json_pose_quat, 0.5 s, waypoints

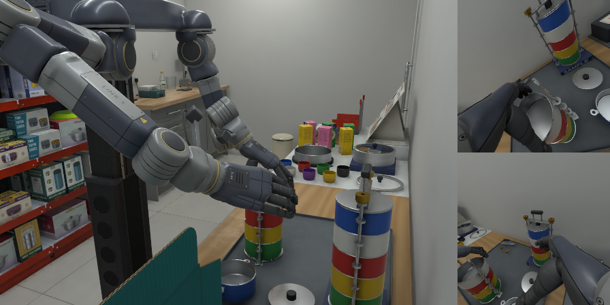R 447 -258 286, -8 70 -71, 98 20 9, 96, tips 15 -17 120, 21 111 122, 4 112 123, -12 112 118, -29 110 99. L 380 -6 190, 0 0 -100, -99 -16 0, 96, tips 15 18 120, 21 -111 121, 4 -112 122, -12 -112 118, -28 -107 100. Base. Camera 660 -882 575, -38 88 -29, 92 39 -2
{"right": {"position": [0.447, -0.258, 0.286], "rotation": [0.270, -0.572, -0.725, -0.273], "gripper": 0.096, "thumb": [0.015, -0.017, 0.120], "index": [0.021, 0.111, 0.122], "middle": [0.004, 0.112, 0.123], "ring": [-0.012, 0.112, 0.118], "little": [-0.029, 0.110, 0.099]}, "left": {"position": [0.380, -0.006, 0.190], "rotation": [0.000, -0.762, 0.647, -0.001], "gripper": 0.096, "thumb": [0.015, 0.018, 0.120], "index": [0.021, -0.111, 0.121], "middle": [0.004, -0.112, 0.122], "ring": [-0.012, -0.112, 0.118], "little": [-0.028, -0.107, 0.100]}, "base": [0.000, 0.000, 0.000]}

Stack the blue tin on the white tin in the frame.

{"right": {"position": [0.410, -0.220, 0.219], "rotation": [0.168, -0.683, -0.693, -0.162], "index": [0.021, 0.112, 0.121], "middle": [0.004, 0.111, 0.122], "ring": [-0.012, 0.112, 0.119]}, "left": {"position": [0.375, 0.025, 0.250], "rotation": [-0.060, -0.737, 0.672, -0.044], "thumb": [0.016, 0.019, 0.119], "index": [0.021, -0.112, 0.122], "little": [-0.029, -0.110, 0.098]}}
